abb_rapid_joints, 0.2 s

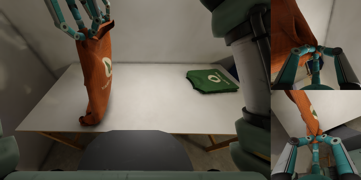R joints 130 -8 -72 71 -119 133 8, 386 140 1304, 26 9 -96, -83 -50 -27, 5, tips 0 -12 145, 8 3 142, -10 5 143. L joints 125 27 -91 66 -103 105 37, 611 141 1296, 39 -29 -87, 85 48 22, 2, tips 0 10 144, 8 -4 143, -7 -4 143. Torso joints 356. Base. Head 0 48. Camera 105 3 1388, 67 0 -75, 0 -100 0
T_ROB_R: MoveAbsJ [130.5,-7.9,-71.9,71.3,-118.6,133.5,7.7], vmax, fine, tool0;
T_ROB_R: g_MoveTo 5.1;
T_ROB_R: Set_thumb [0.0,-12.2,144.6];
T_ROB_R: Set_index [8.0,3.2,142.3];
T_ROB_R: Set_middle [-9.6,4.8,143.2];
T_ROB_L: MoveAbsJ [125.1,27.2,-91.2,65.9,-102.7,104.8,36.6], vmax, fine, tool0;
T_ROB_L: g_MoveTo 2.5;
T_ROB_L: Set_thumb [0.0,10.2,143.8];
T_ROB_L: Set_index [8.1,-4.4,143.2];
T_ROB_L: Set_middle [-7.4,-3.8,143.1];
Set_torso [355.5];
Set_base [0.0,0.0,0.0];
Set_head [0.0,47.9];

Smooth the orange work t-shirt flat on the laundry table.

T_ROB_R: MoveAbsJ [127.8,-5.0,-71.1,77.4,-118.9,132.8,11.0], vmax, fine, tool0;
T_ROB_R: g_MoveTo 7.1;
T_ROB_R: Set_thumb [0.0,6.4,133.5];
T_ROB_R: Set_index [-12.0,-6.6,127.7];
T_ROB_R: Set_middle [12.6,-7.0,127.5];
T_ROB_L: MoveAbsJ [123.5,26.2,-91.0,67.6,-103.0,103.6,39.5], vmax, fine, tool0;
T_ROB_L: g_MoveTo 9.7;
T_ROB_L: Set_thumb [0.0,-6.7,133.5];
T_ROB_L: Set_index [-13.8,7.4,127.1];
T_ROB_L: Set_middle [14.4,8.0,126.9];
Set_base [0.0,0.1,0.0];
